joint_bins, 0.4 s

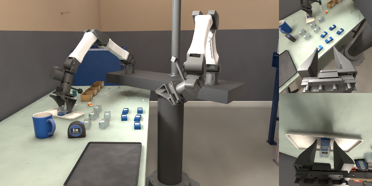R joints 0 59 77 21 84 -12, 578 -290 19, 39 10 -91, -24 97 1, 53. L joints -15 38 106 54 35 64, 406 228 175, 5 -84 -55, -100 -2 -6, 51. Camera 1265 873 428, -72 -65 -24, -67 74 -2

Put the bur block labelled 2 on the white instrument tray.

125 87 160 137 126 125 181 128 128 128 128 128 128 174
